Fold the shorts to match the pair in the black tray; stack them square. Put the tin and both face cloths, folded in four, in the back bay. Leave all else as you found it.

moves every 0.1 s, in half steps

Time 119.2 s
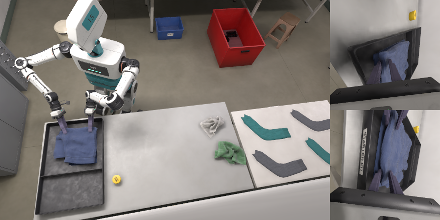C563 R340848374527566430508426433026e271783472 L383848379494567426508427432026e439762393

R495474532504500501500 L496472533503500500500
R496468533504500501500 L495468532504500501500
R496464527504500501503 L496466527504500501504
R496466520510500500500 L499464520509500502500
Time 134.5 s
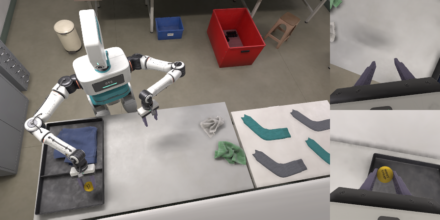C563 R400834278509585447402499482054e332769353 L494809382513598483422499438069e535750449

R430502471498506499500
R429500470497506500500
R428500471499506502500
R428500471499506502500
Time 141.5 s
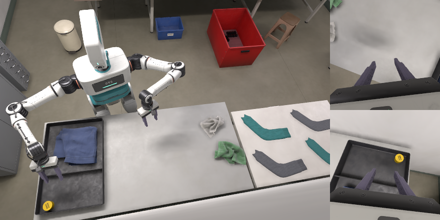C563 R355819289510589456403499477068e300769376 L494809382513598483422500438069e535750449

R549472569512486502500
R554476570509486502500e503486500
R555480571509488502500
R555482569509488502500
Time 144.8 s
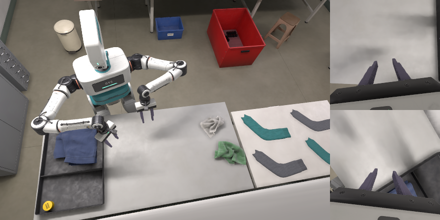C563 R433819348517598489447500415056e347758350 L488816387510595471405500468055e538755456

B500500504
B499500511
B498500520
R502500501 L502500501 B497500528
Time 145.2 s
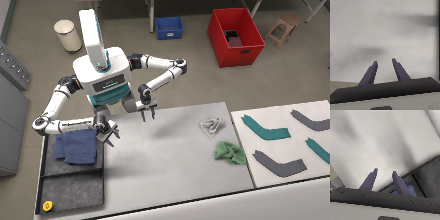C563 R437819350518598490450500413056e350758349 L490816390511595471406500465055e539755460

B496500535
R502500501 B495500542
B495500549
B494500556
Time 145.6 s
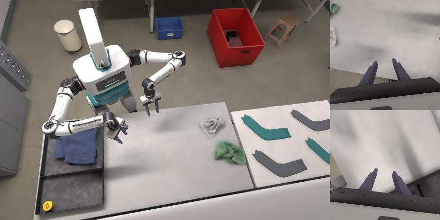C563 R450819356519598492462500408056e365758344 L498816403514595473412500453055e537755479

L502500501 B494499561
R502498501 B493499566
B493499570
B492500574
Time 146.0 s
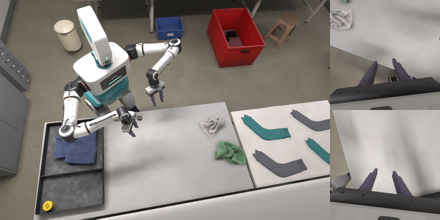C563 R470819370520598496481500402056e388758341 L507816425520595476423500437055e530755507

B492500577
B492499580
R500500500501498498500 B492499581
B491499581
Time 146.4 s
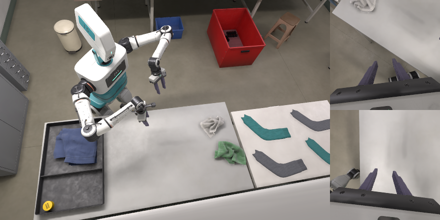C563 R489819391520598502506500400056e417758343 L511816454525595481440500420055e514755539

L499500502 B491500581
L499500502 B492500580
B492499578
B492499575
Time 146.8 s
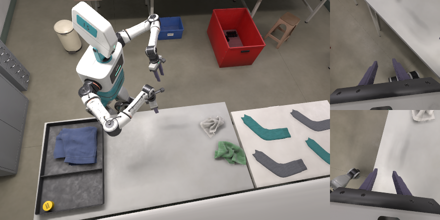C563 R502819416519598507531501405056e444759352 L508816483529595488462500408055e490755566

B493499572
B493500567
B494500562
B494500557
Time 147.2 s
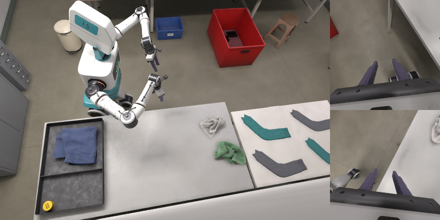C563 R509819440518598511550500413056e465759365 L501816506530595494482500402055e465755584

B495500552
L501500498 B495500545
R500500497 B496499537
R500500497 B497499530
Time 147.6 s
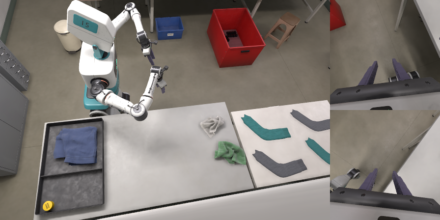C563 R510819456516598513562500421056e477759376 L493816521531595499496500400055e446755592

B498500523
B498501514
R500500500500502500500 L501500498 B499500506
R500500497 B503500501
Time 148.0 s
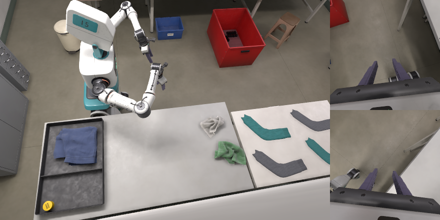C563 R510819462515598514565500424056e481759380 L489816526531595500501500400055e440755595

B510500500
B517500500
L502502501 B525500500
B532500500
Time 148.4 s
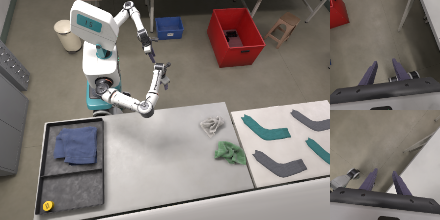C563 R516819462516598514565500424056e488759380 L496816526531595500501500400055e447755596

B539500500
B545500500
B551500500
B556500501
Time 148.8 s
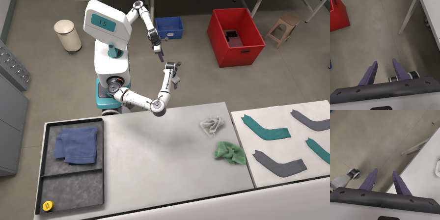C563 R536819465516598514565500424056e507759383 L516816529531595500501500400055e466755598

B560500501
B564500500
B566500500
B568500500
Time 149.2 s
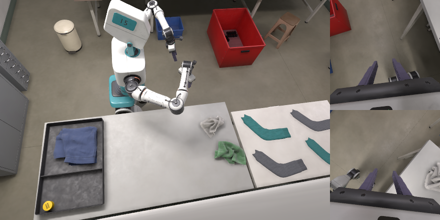C563 R564819470516598514565500424056e535759388 L543816534531595500501500400055e494755603

B570500500
B570500500
B569500501
B568500501
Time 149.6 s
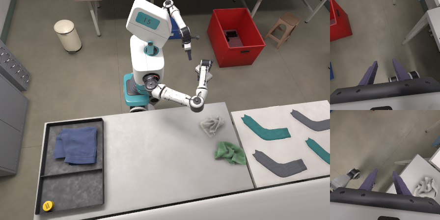C563 R594819475515598514565501424056e566759393 L574816538531595500501500400055e525755607

B566500500
B562500500
B558500500
B554500500
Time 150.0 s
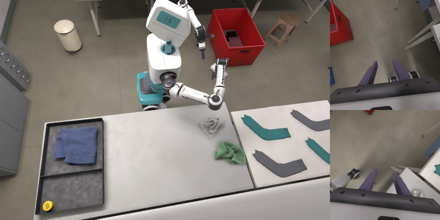C563 R622819479515598514565501424056e594759397 L602816543531595500502500400055e552755612

B548500500
B542500500
B536500500
B530500500
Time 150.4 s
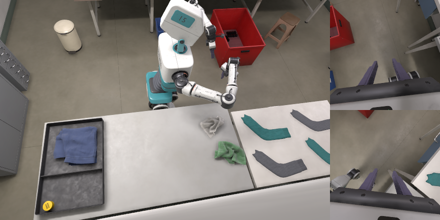C563 R641819482515598514565501424056e613759400 L621816546531595500501500400055e571755615

B522500500
B514500500
B507500500
B502500497
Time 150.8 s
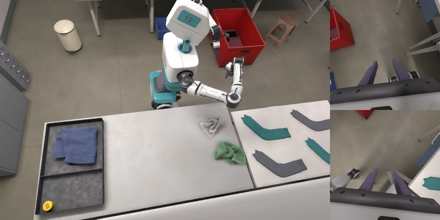C563 R648819483515598514565501424056e620759401 L628816547531595500501500400055e578755616

B500500490
B501500481
B503500471
B504500462
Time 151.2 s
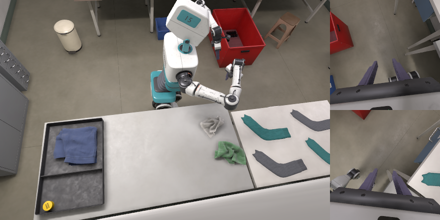C563 R648819477516598513561500420056e615759396 L631816541531595499496500400055e585755613

R500500497 L501500498500502500500 B504500454
B504500447
B505500441
B506500435
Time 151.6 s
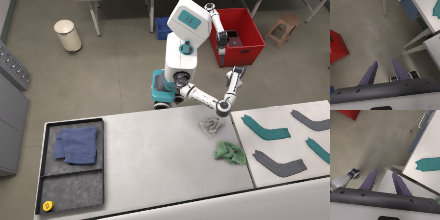C563 R645819458518598510547500412056e600759384 L639816525530595493479500402055e606755603

L501500498 B506499430
B506499425
B506500422
B507500421
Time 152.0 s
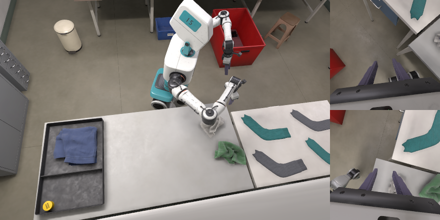C563 R637819432520598506526501403056e576759371 L646816499528595487458500409055e631755583

R500500500 B507499421
B507499421
L498500499 B506500422
B506500425
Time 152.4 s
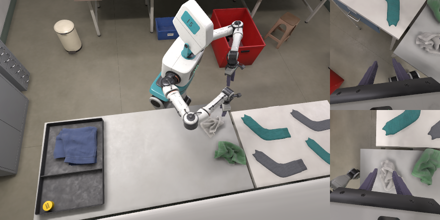C563 R622819408521598501502501400056e548759363 L647816470524595481437500422055e653755555

B506500429
B506499433
B505499439
B504500446
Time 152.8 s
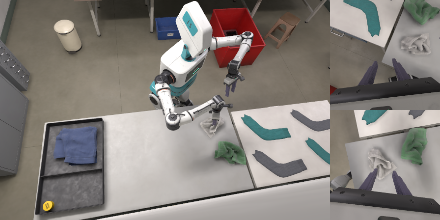C563 R605819391521598497481501402056e523759362 L642816446519595476422500437055e666755528

B504500453
R502500501 B503500460
L502500501 B503500469
B502500478
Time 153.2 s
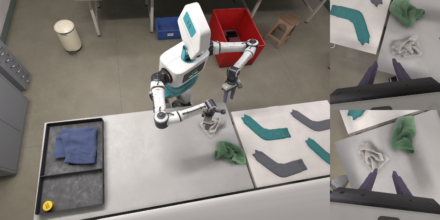C563 R593819383520598494469501405056e508759365 L637816433516595474415500448055e671755511

R502500501 B501500487
R503500503 L502500501
hold
hold
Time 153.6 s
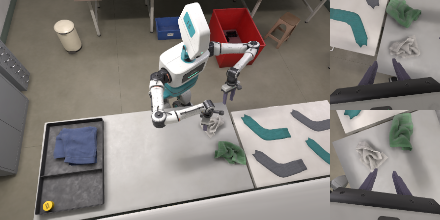C563 R591819382520598494467501406056e506759365 L636816431516595473414500450055e671755509

hold
R504502498499494502497
R513506497500488503500
R519510495501482506500
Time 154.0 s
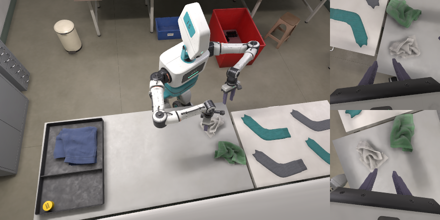C563 R592820381519598494471500404056e507759365 L636816431516595473414500449055e671755509

R525516495499476507500
R526522493499472507500
R526526493499472507495
R524530493499472507500
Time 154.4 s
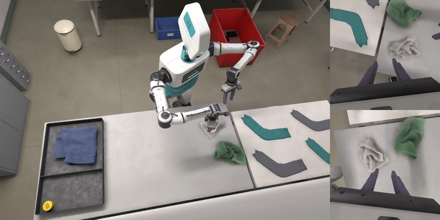C563 R598824380514599498491499400048e515761366 L636816431516595473414500449055e671755509

R522534495501472508500
R521536497499472507500
R517540498499470507496
R514542499499470507500
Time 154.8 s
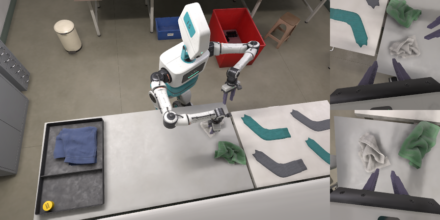C563 R602832379508600500513499401044e523765367 L636816431516595473414500449055e671755509

R514542499499472507500
R513546500499478507500e531512510
R512550502499484504500
R512554502497488503500
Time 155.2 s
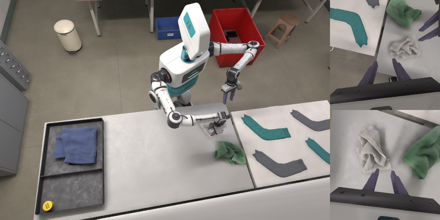C563 R605843379502600501530500405044e529769369 L636816431516595473414500449055e671756509

R509558502497490503500
R507548501499494502500
R504534498500496500500
R501518498
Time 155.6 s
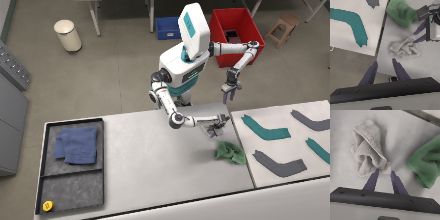C563 R607853379500600500536500407044e533775370 L636816431516595473414500450055e671756509

hold
R500500500500500500500
hold
hold
R499496502500494500500
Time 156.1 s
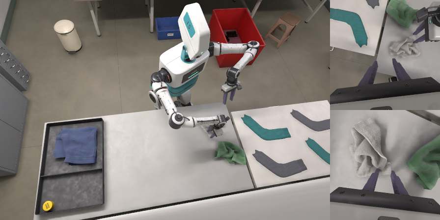C563 R607854379500600500537500407044e533775370 L636816431516595473414500450055e671756509

R497492503499488502500
R496492502499484502500
R496498502500482500500
R494506501500484500500
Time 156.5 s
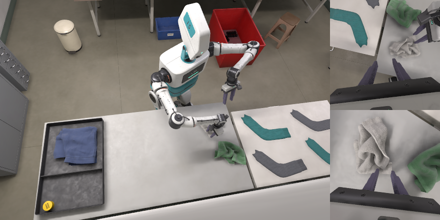C563 R606853380500600500548500412044e532775370 L636816431516595473414500450055e671756509

R495512503500486500500
R496512502
R500510500500498500500
R500506500
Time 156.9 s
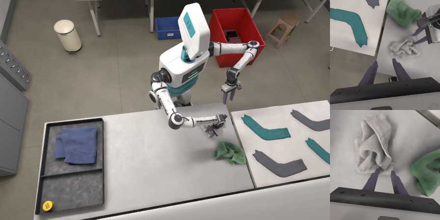C563 R605855380500600500552500415044e532776370 L636816431516595473414500449055e671756509

hold
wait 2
R500502500
R500504500
R500506500
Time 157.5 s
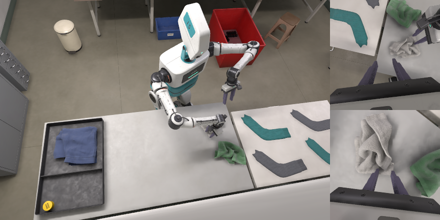C563 R605856380500600500552500415044e532776370 L636816431516595473414500449055e671756509

R500506500
R500504500
R500504500
R500506500
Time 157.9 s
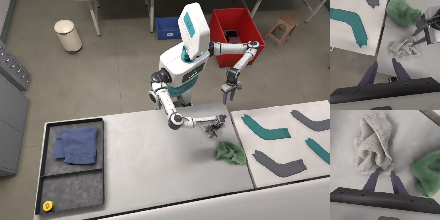C563 R605857380500600500552500415044e532777370 L636816431516595473414500450055e671756509

hold
R500504500
R500506500
R500506500
R500508500
hold
R500508500
R500508500500500500495
hold
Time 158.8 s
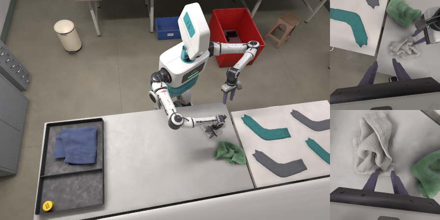C563 R605858380500600500552500415044e532777370 L636816431516595473414500450055e671756509

R500510500
hold
R500508500
hold
R500510500500500500496
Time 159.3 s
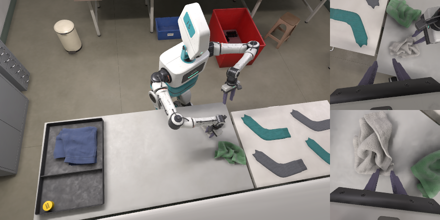C563 R605858380500600500552500415039e532777370 L636816431516595473414500450055e671756509

hold
hold
hold
R500510500500500500496
hold
